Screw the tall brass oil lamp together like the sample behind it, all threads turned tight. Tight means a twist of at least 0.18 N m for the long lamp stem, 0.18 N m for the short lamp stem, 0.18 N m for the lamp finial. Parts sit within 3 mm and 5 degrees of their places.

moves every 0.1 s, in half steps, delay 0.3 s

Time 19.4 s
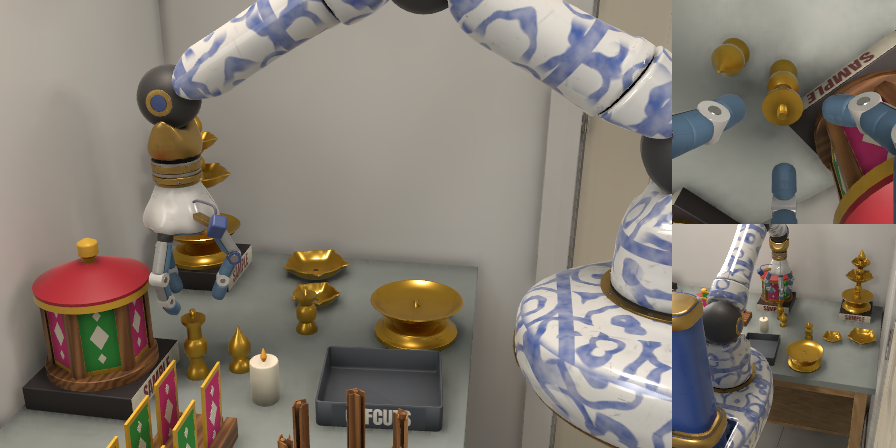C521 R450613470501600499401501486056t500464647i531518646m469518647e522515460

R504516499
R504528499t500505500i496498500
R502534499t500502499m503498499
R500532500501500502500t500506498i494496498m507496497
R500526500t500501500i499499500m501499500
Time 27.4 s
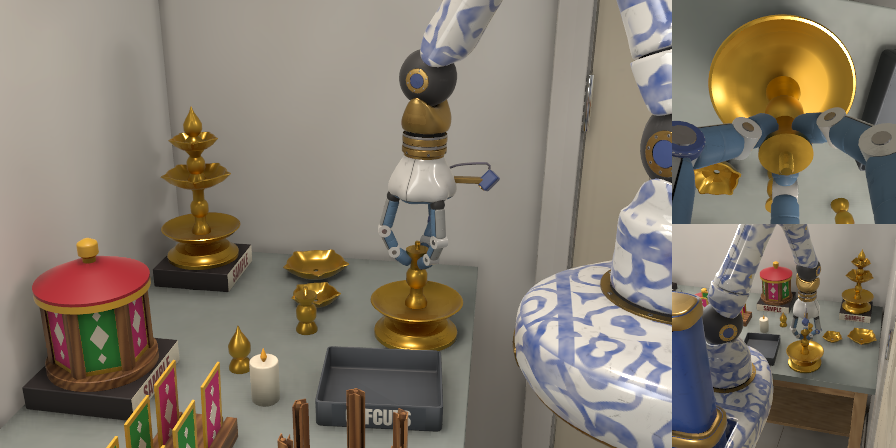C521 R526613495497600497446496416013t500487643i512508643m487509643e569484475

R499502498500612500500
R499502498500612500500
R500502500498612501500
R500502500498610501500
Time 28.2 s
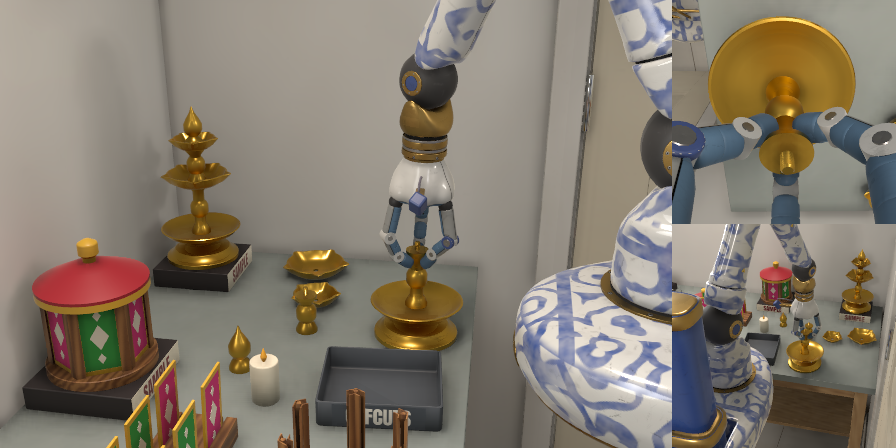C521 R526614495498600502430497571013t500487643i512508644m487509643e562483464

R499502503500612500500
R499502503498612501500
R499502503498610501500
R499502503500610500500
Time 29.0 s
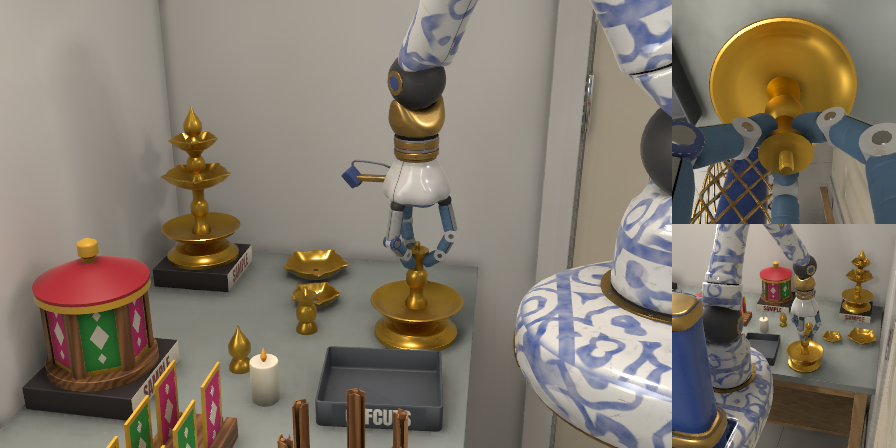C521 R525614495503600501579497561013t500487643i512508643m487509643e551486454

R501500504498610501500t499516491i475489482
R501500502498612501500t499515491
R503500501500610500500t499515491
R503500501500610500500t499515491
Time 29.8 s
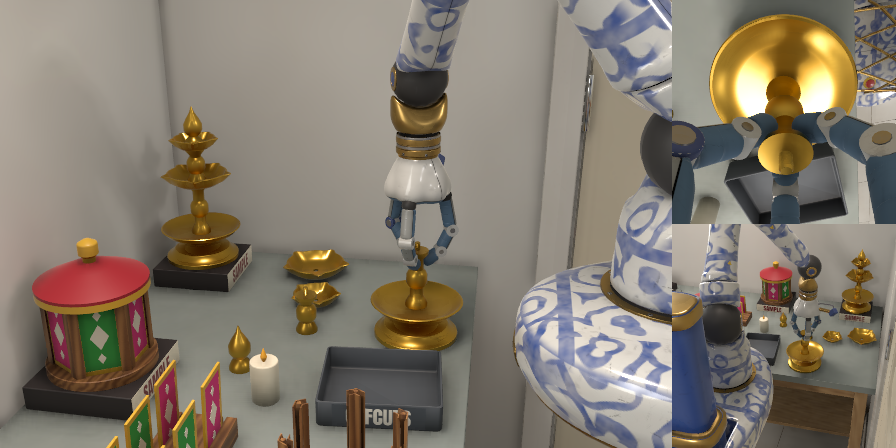C521 R526614496501600496552496414013t500487643i512508643m487509643e541492445

Rt499515492
R500502500t499512494i480492488m520491488
Rt500504498i493497497m507497497
R500502500501498502500t500499500i500500501m500500501
R500504500501492502500t500499500i501500500m499501500
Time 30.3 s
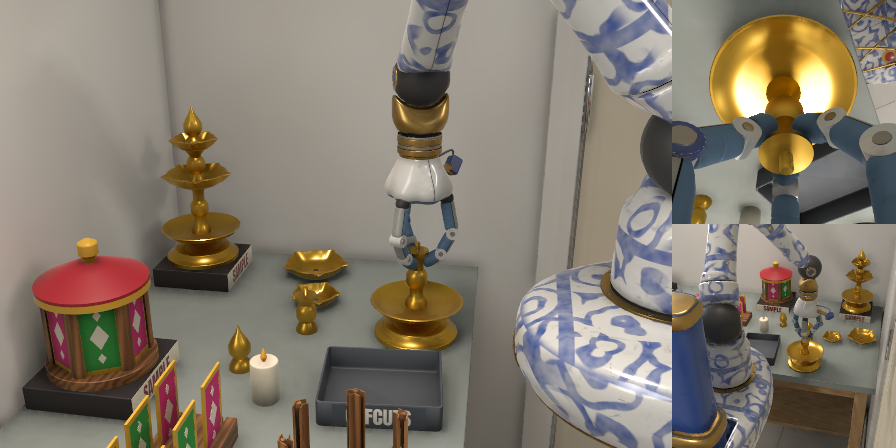C521 R526614496500600496535496407013t500487643i512508643m487509643e539493443

R500506500500484500500t500498500i501501500m499501500
R500510500502462499500t500498500i501501499m499501499
R499514498503438501500t500494500i505503500m495502500
R499520498503414503500t500492501i508504501m492503501
R502522499503396503500t500492502i508503502m493503502
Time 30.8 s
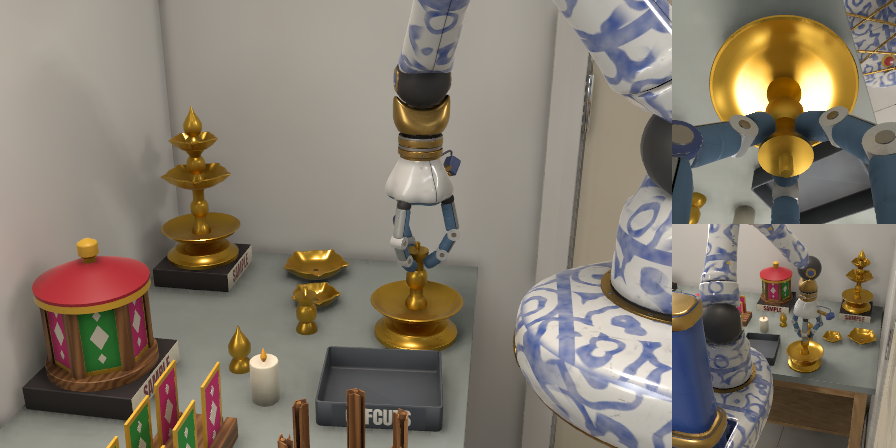C521 R526614496500600497539497408017t500485644i514509644m485510644e539493444

R502516499503388501500t500494502
R499508498503386501500
R499504498503388501500t500498501i502501501m499500501
R500500500500388500500
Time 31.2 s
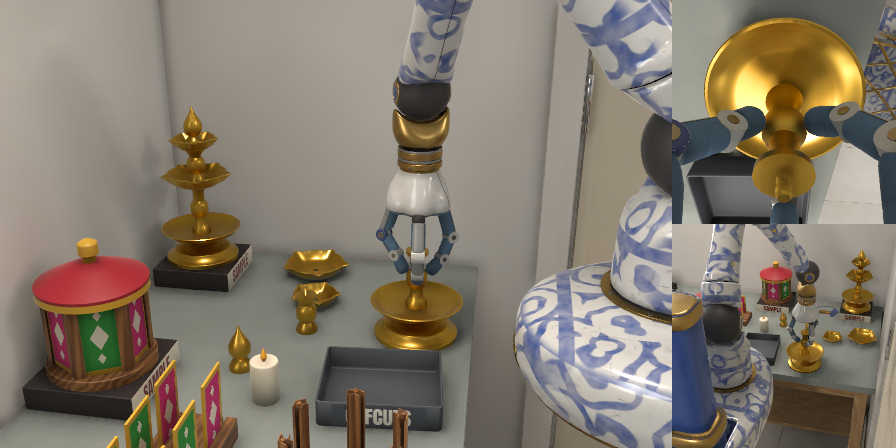C521 R526619496500600499587499450032t500477645i520513645m478513645e541492450

R500498500500386500500
R500500500500386500500
R500500500500388500500
R500500500500388500500
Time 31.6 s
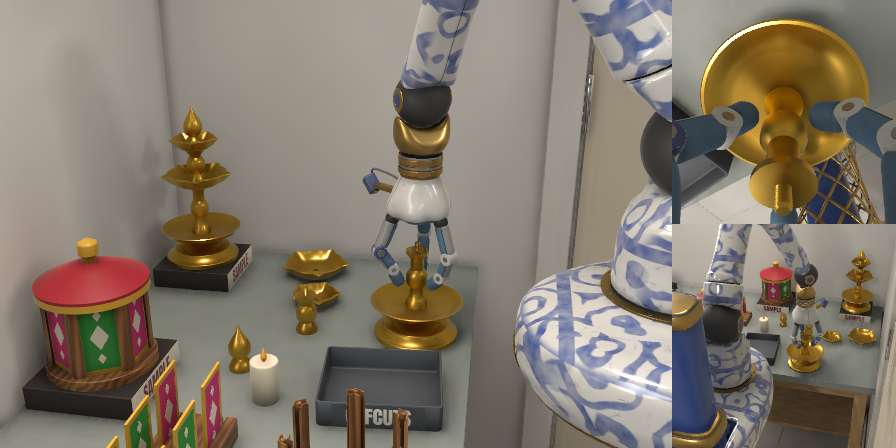C521 R526620495500600500594500535038t500473646i523513646m476514646e546489456

R501498502500386500500
R501498502500386500500
R500500500500388500500
R502500499500388500500
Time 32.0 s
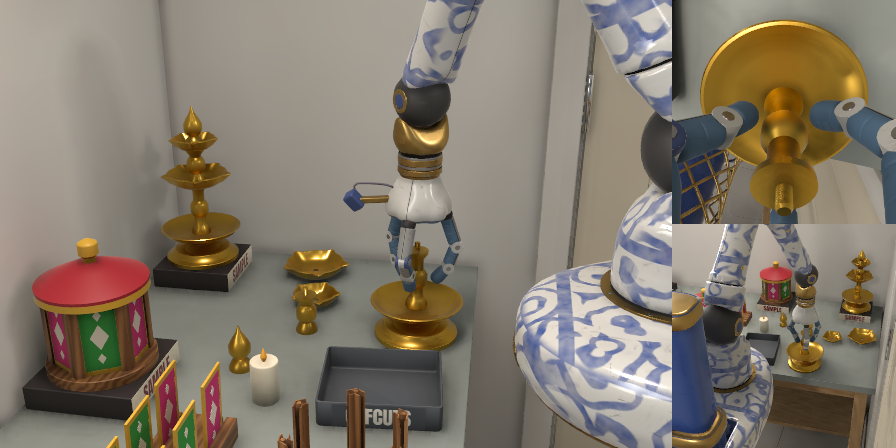C521 R526620495500600500533500594039t500473646i524514646m476514647e551488462

R502500499500388500500
R500500500500386500500
R500500500502388499500
R500500500502388499500
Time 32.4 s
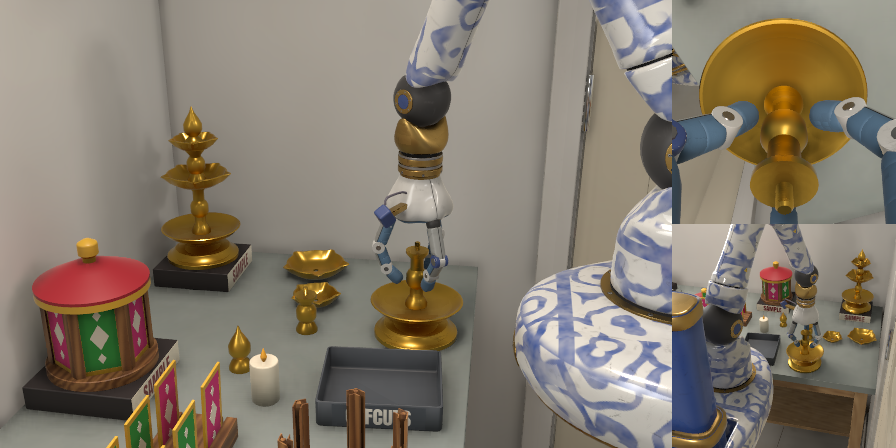C521 R526620495500600500449500586039t500473646i524514646m476514647e556487467

R500500500500388500500
R500500500500386500500
R500500500500386500500
R500500500499388498500
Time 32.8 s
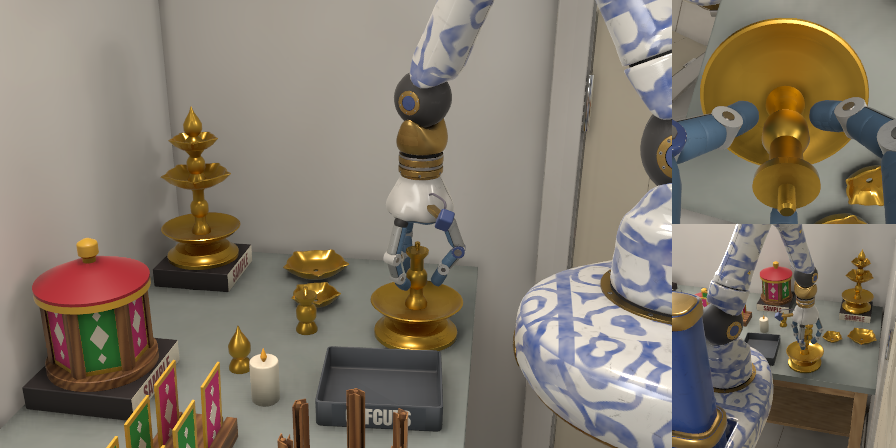C521 R526620495500600500401500516039t500473646i524514646m476514647e560487472

R500500500499388498500
R502500499500388500500
R502500499500386500500
R500500500500386500500
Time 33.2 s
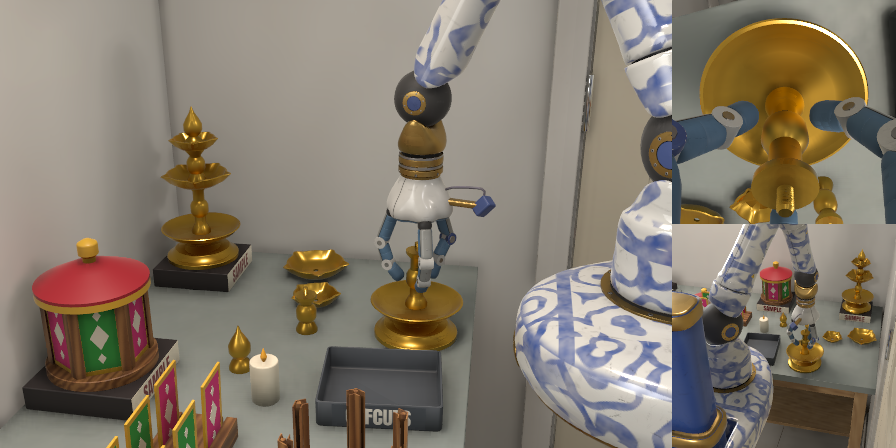C521 R526620495500600500425500434039t500473646i524514646m476514647e564488477

R500500500500388500500
R500500500500388500500
R502500499500388500500
R500500500500388500500
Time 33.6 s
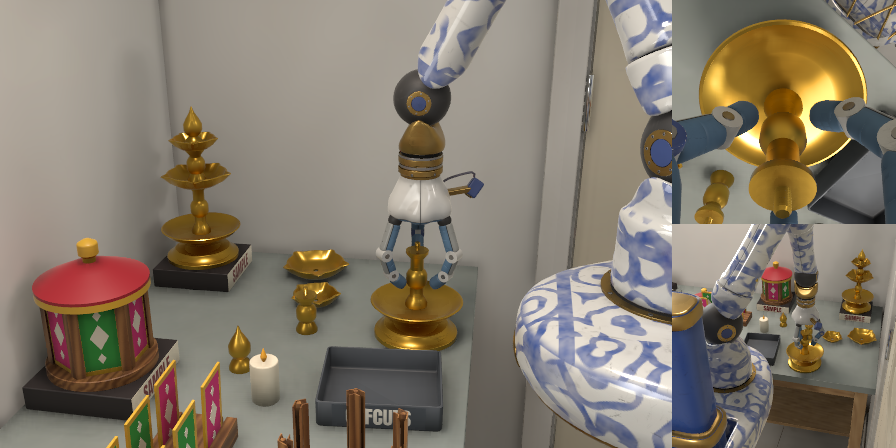C521 R526620495500600499503499400039t500473646i524514646m476514647e569489483

R500500500500386500500
R500500500500394500500e533522541
R500500500500436500500
hold
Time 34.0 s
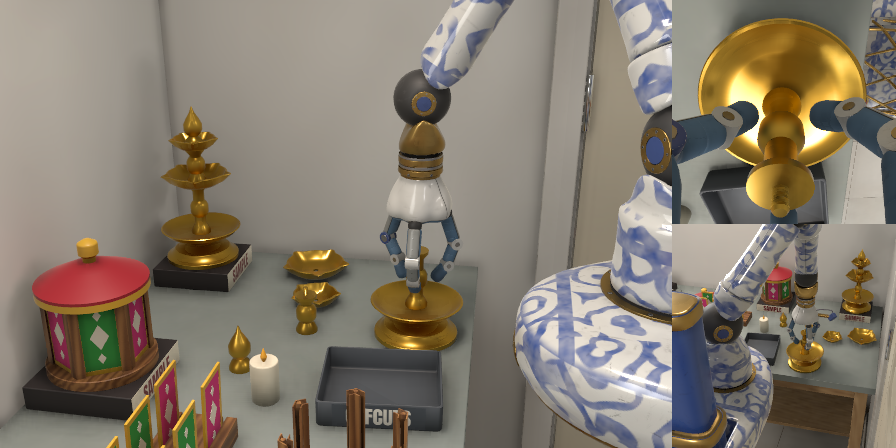C521 R526620495500600500571500430039t500473646i524514646m476514647e574492489

R500500500500498500500
hold
hold
Rt500502500i498499500m502499500
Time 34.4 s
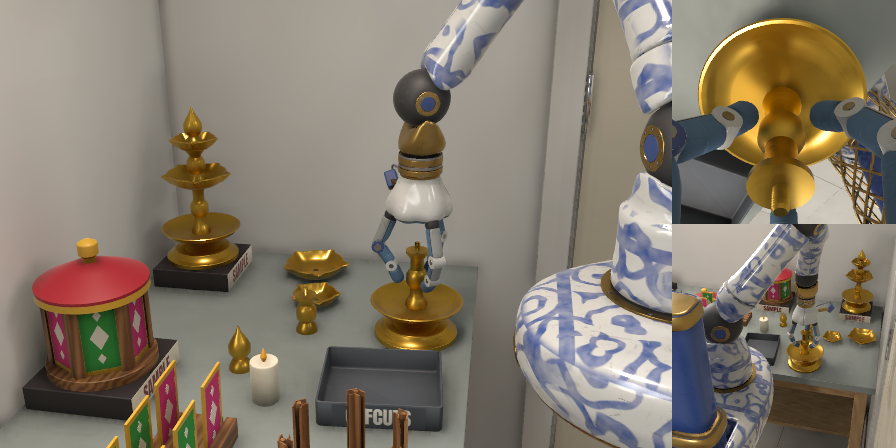C521 R526620495500600500599500484039t500473646i524514646m476514647e578495495

R497500499500502500500t500505500i496498500m504498500
Rm504498500
R500500500500504500500t500505500i496498500m504498500
R500500500500508500500t500505500i496498500m504497500
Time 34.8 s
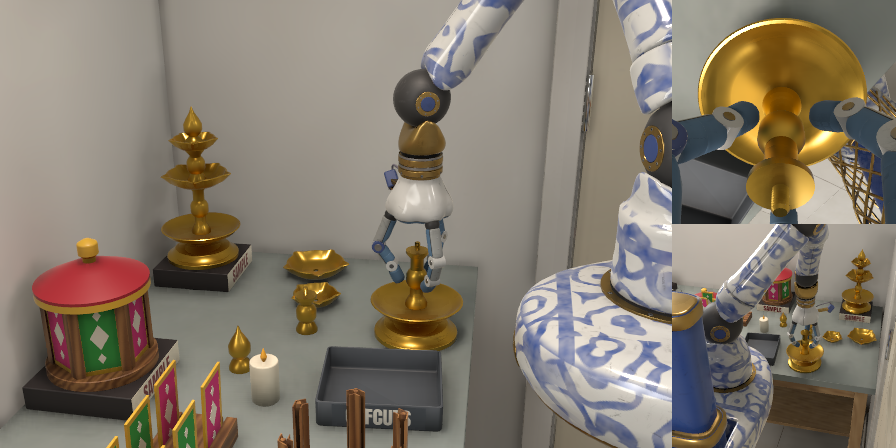C521 R526620495500600500599500484037t500474646i523513646m477513647e578495495

R500500500500516500500t500499500i496498500m504497500
R500500500500536500500t500499500i496497500m501500500
R500500500501560502500t500507498i494496497m507496497
R500500500501586502500t500518493i482491490m518489490
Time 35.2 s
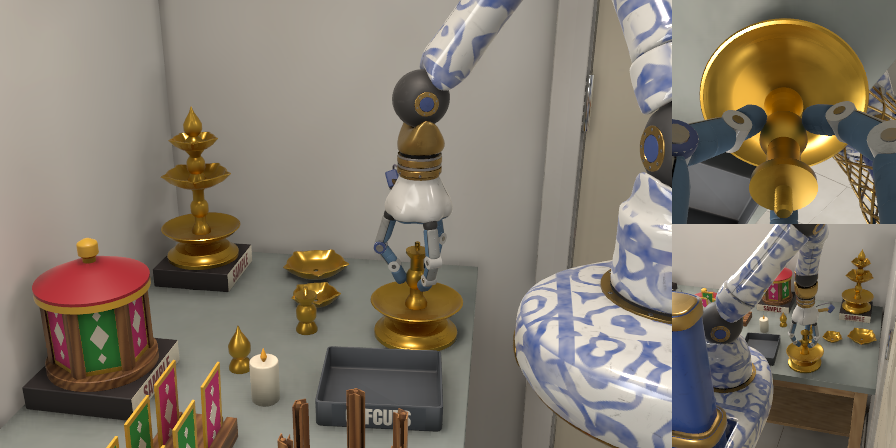C521 R525620495500600500598500479027t500479647i519511647m481511647e578495495

R500500500500606500500t500524487i473487482m527482481
R499500498498614501500t500526485i470485479m530480477
R499498498500616500500m529479478
R499498498500616500500t500524486i471486480m528478478
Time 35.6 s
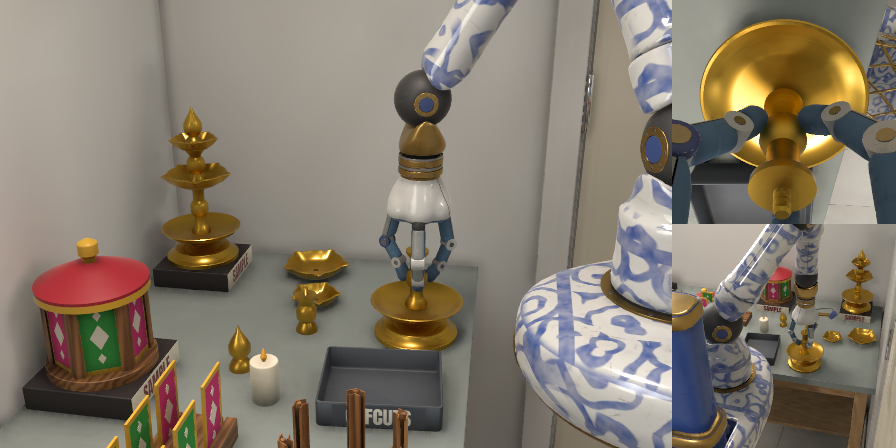C521 R526620495499600500573500432024t500480647i517509646m483512647e575492491

R500498500500616500500
R498498501500614500500i471487480
R498498501500614500500
R498498501500614500500
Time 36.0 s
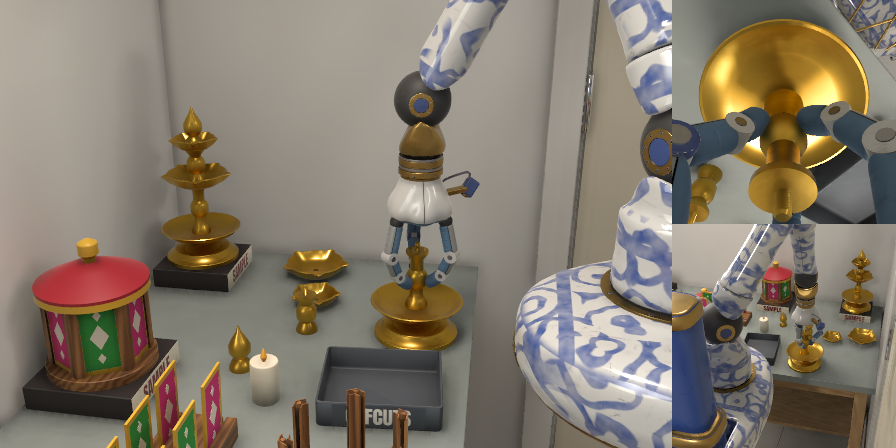C521 R526620495499600500493500400023t500481646i517508646m484512646e569489484

R498498501500616500500i470487480m527477478
R498498501500616500500
R499498503501614502500
R499498503501614502500
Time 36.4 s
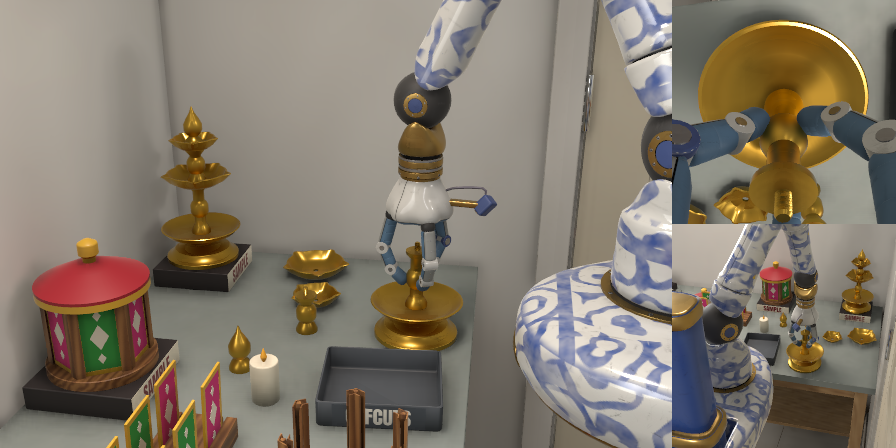C521 R526620495500600500418500442023t500481646i517508646m484512646e564488478

R499498503498614501500
R499498503498616501500t500524487i470488480m527476478
R501498502500616500500
R501498502500614500500
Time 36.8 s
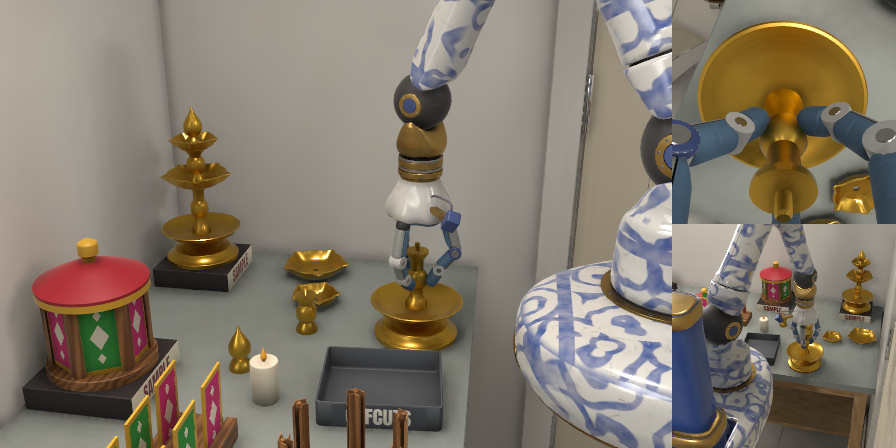C521 R526621495500600500404500527023t500481646i516509646m483512646e560487472

R501498502500614500500
R503498501500616500500
R503498501500616500500
R503498501500616500500
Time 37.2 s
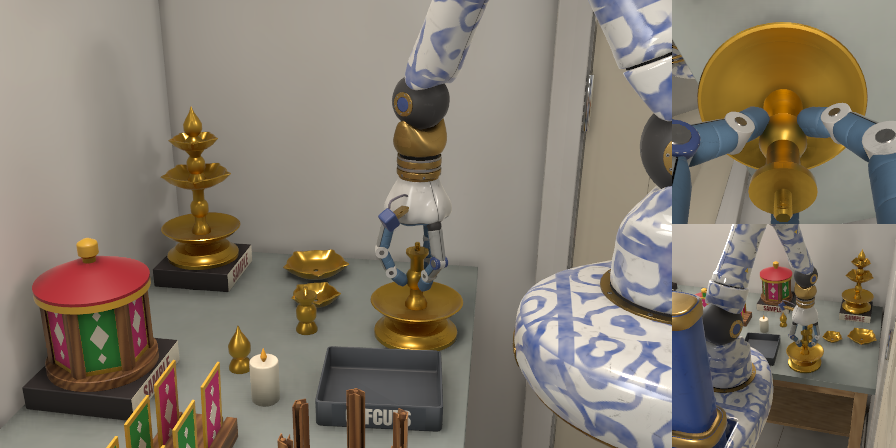C521 R525621495500600500460500592023t500481646i516509646m482511646e555487467

R504498500500614500500
R504498499500614500500
R504498499500616500500
R504498499500614500500
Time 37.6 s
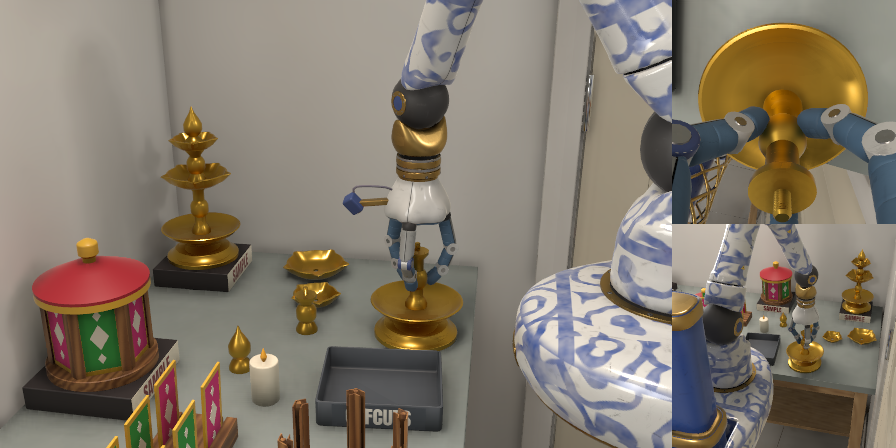C521 R525621495500600500547500589023t500481646i515509646m482510646e550488462

R503498497500614500500
R501498497500616500500i473486481
R500498496500614500500e479510474
R500498496500614500500
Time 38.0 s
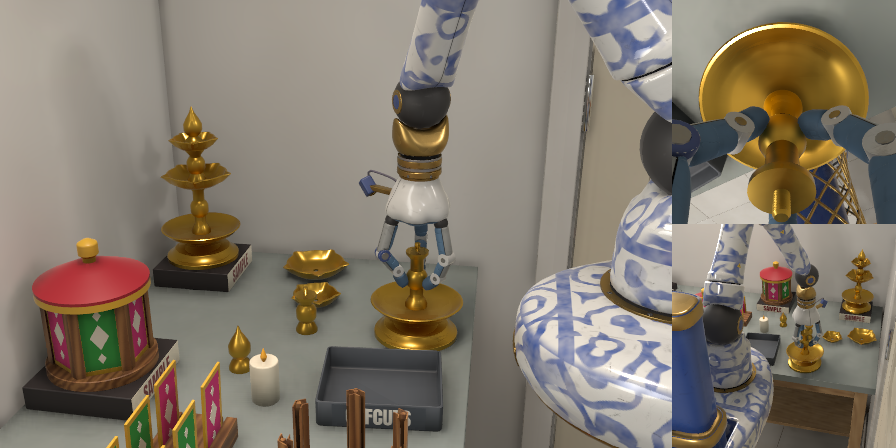C521 R526621496500600500598500520023t500481646i514510645m481509646e545490456

R499498496498616501500
R499500496498616501500
R497500497500606500500e469526460
R497498497499564498500i474484481
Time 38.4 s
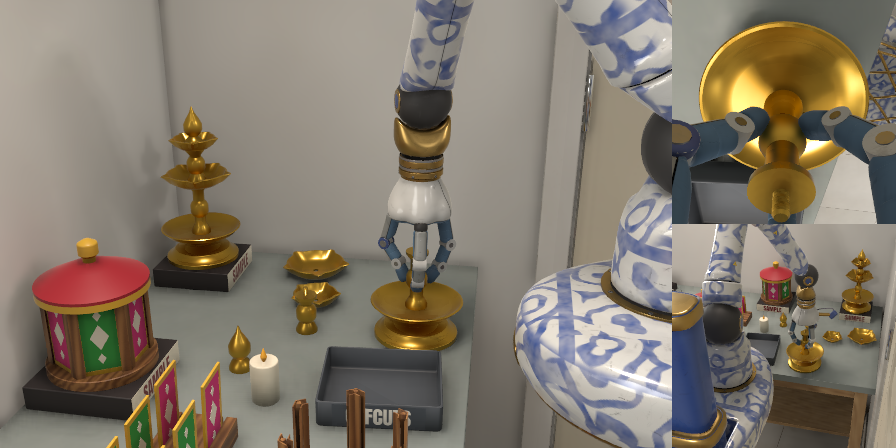C521 R526621496500600500577500436023t500481646i514511645m481509646e540492450

R497498499500522500500
Rm530480477
hold
Rt500519491i480488487m523484485
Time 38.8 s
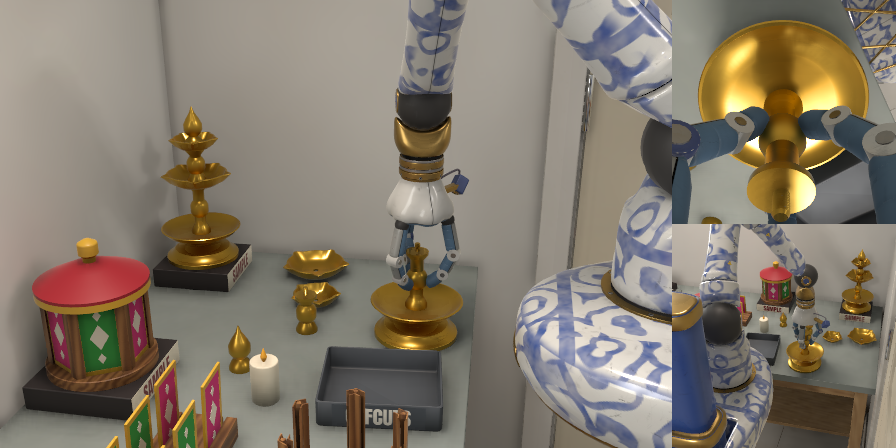C521 R526621495500600500525500403023t500481646i515510645m481509646e535497444

Rt500507497i493496496m508494496
R496498500499494498500t500499500i501500500m499500500
R497498499499490498500t500499500i501500500m499500500
R499500498498482501500t500498500i500500499m498500500
R500500500498462501500t500498500i500500499m498501500
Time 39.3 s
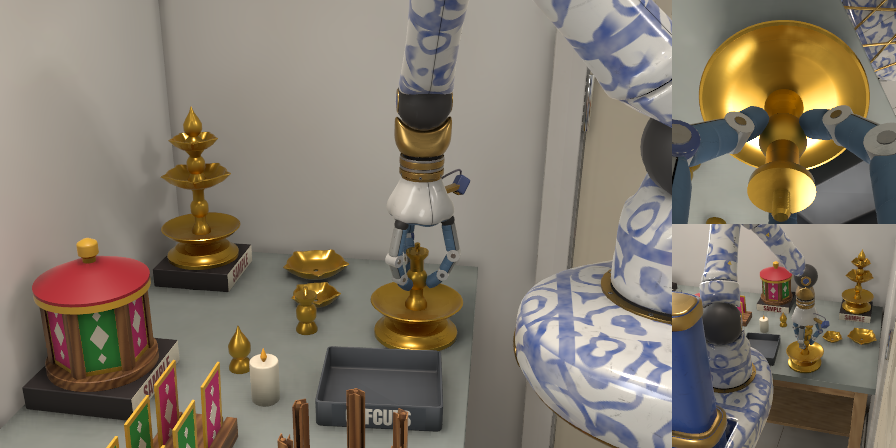C521 R526621495500600500525500403025t500480646i516511646m481510647e535496443

R500500500500438500500t500495500i503502500m496503500
R500500500502414499500t500495500i505502500
R502498499502396499500i506501500
R502498499500390500500i503500500m499502500
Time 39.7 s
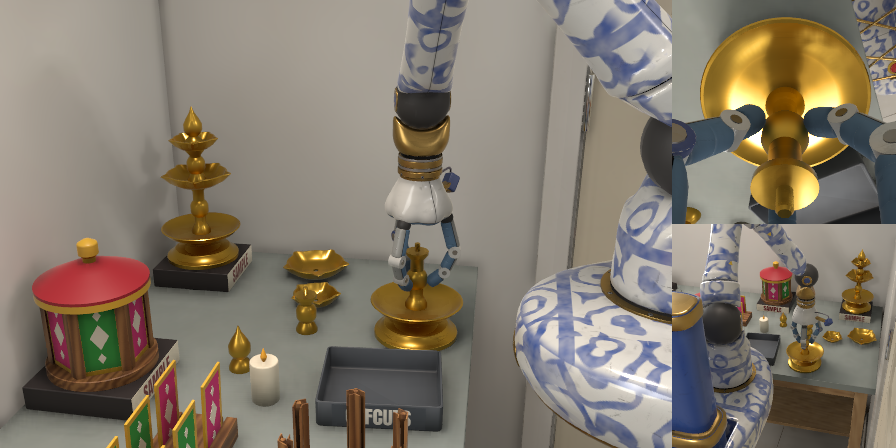C521 R526621495500600499545500411030t500477646i518513646m479510647e536496445

R500498500500388500500m500501500
R500498500500388500500
R500500500500388500500
R500500500500388500500
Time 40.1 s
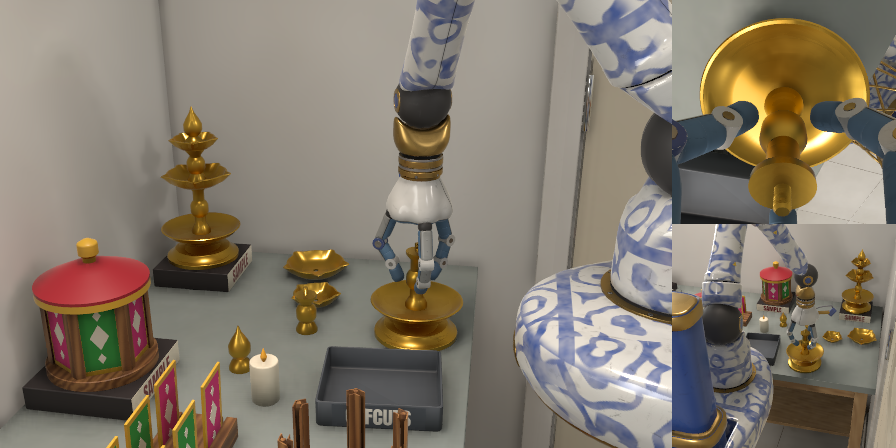C521 R526621495500600500595500470039t500473647i523514646m476513647e541492450

R500498500500388500500
R500498500502388499500
R500500500502388499500
R500500500500388500500
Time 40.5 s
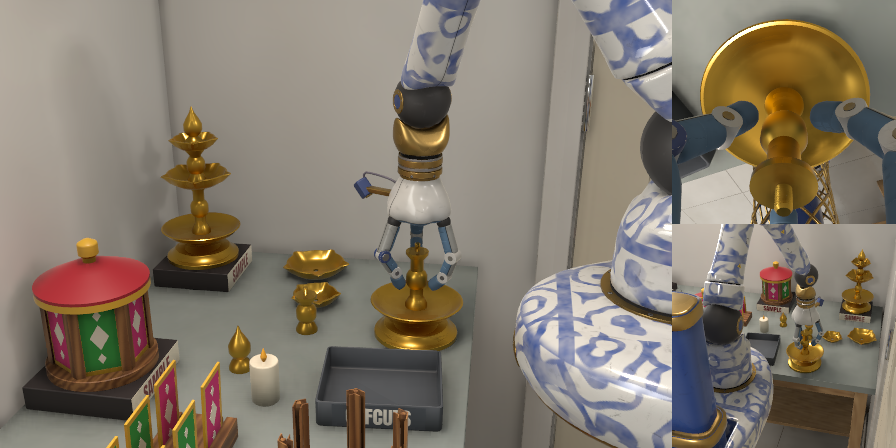C521 R526621495500600499585501553039t500473646i523514646m476513647e546489457

R500500500500388500500
R502500499500388500500
R500500500499388498500
R501498502499390498500
